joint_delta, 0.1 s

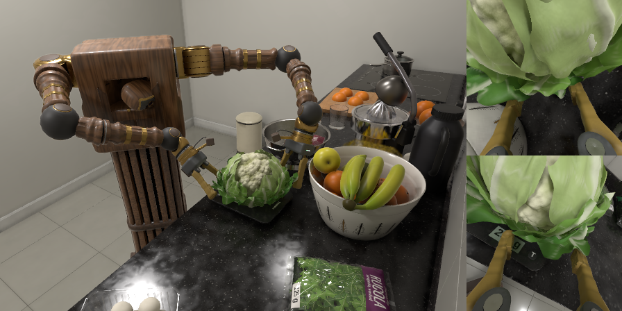R joints 83 -10 67 94 23 51 72, 397 244 58, 49 61 -62, 85 -48 20, 100. L joints 104 89 58 99 110 55 -75, 412 461 64, 25 -36 -90, -95 -28 -15, 80. Torso joints 498. Camera 1186 157 621, -85 15 -50, 19 98 -3

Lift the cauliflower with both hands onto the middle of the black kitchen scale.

R502496502497499492495500 L500498501509494498502499
